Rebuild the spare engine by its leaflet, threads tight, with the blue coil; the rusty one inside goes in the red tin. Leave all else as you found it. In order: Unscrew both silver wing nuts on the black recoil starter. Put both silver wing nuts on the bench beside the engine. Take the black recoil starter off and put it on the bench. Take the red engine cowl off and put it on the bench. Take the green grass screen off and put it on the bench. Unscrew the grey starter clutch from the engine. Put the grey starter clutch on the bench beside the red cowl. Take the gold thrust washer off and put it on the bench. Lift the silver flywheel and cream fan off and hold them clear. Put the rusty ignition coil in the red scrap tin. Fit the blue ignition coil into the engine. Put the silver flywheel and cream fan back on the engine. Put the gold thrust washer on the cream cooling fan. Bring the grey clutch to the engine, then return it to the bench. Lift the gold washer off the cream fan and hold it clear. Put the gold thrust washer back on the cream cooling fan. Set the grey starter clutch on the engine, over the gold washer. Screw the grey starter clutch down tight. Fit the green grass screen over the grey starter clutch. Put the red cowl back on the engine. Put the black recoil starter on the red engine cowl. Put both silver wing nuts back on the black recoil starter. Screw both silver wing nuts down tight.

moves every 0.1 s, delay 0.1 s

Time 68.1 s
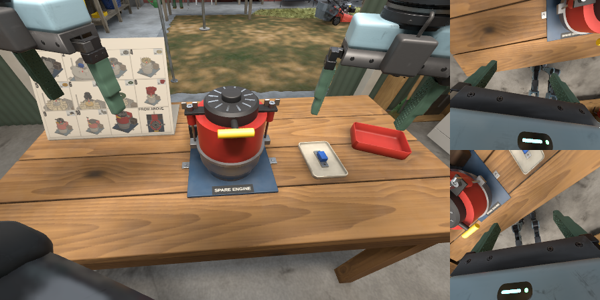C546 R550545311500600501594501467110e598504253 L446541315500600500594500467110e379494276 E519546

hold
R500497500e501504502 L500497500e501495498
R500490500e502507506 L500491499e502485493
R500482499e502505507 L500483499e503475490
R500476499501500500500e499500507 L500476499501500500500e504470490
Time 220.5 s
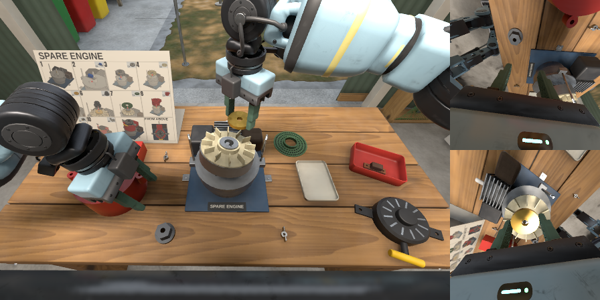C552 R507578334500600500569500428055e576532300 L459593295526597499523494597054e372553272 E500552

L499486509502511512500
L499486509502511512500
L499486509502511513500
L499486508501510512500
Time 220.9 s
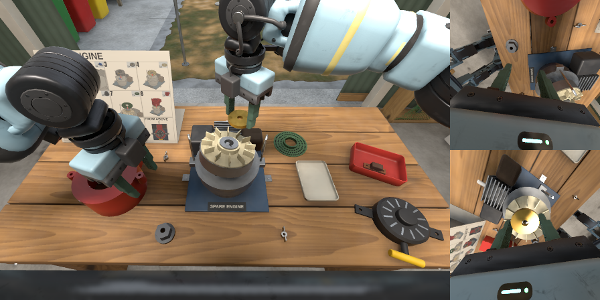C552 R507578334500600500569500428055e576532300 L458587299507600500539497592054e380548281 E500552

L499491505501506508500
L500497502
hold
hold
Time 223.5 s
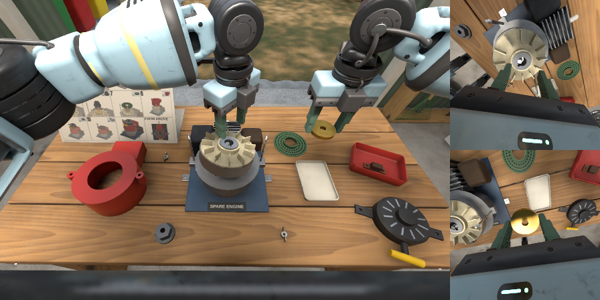C552 R554579327500600500600500499055e615536282 L503583329501600500571500571054e431538302 E500552

L499509500493511504500
L500512499491513505500
L500512499491513506500
L499511500491513506500e519498499
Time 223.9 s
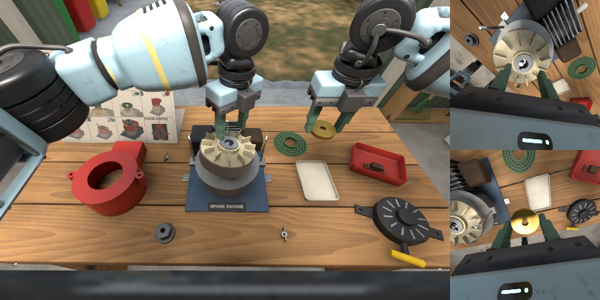C552 R554579327500600500600500499055e615536282 L503587329494599490580511558054e435540303 E500552

L499511499492512505500e517494499
L499513499495507503500e509499499
L498516498
L498512498
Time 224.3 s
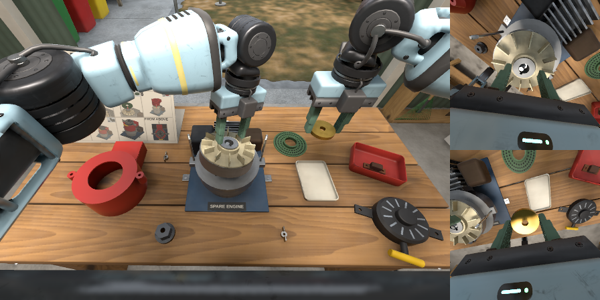C552 R554579327500600499600500499055e615536282 L502593329485597482587521545054e441540302 E500552

L498507499
L499504499
L499504499
hold
L500504499500501500478
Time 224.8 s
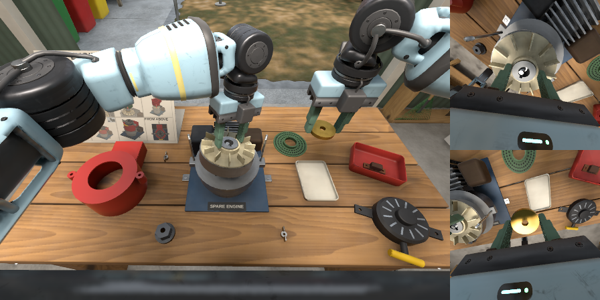C552 R554579327500600500600500499055e615536282 L502595328486597482587521545054e441541303 E500552

hold
hold
hold
hold
hold
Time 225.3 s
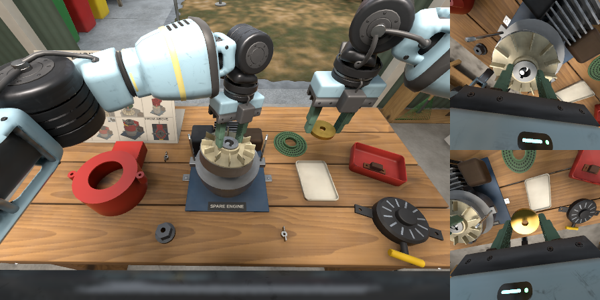C552 R554579327500600500600500499055e615536283 L502595328485597482587521545048e441541303 E500552

L500502500
L500499500
L500497500
L500494500
L499492500
L499490500501500499500
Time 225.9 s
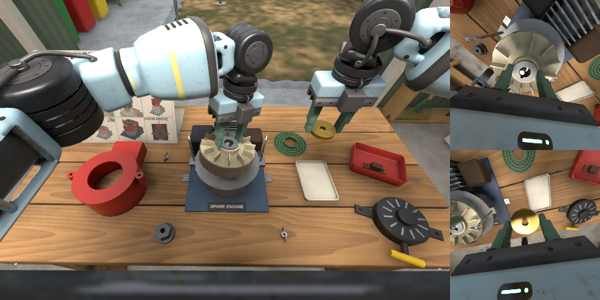C552 R554579327500600499600500499055e615536282 L502594328486597482587521545048e440541302 E500552

L499492499505499496500
L498492498510499493500
L498493497511500491500
L499493497510502491500
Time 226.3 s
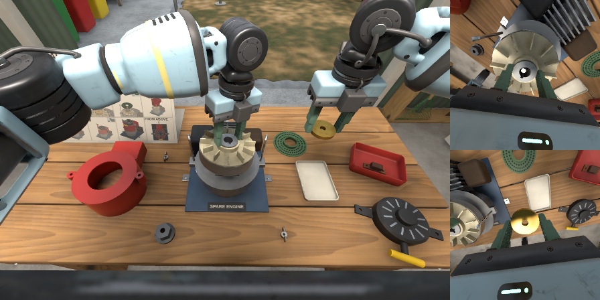C552 R554579327500600500600500499055e615536282 L501592328494600493588509547048e431540302 E500552

L499493497506507495500
L500492498502513499500e495494499
L501491500500517500500e501493500
L500491500500516500500e500495500
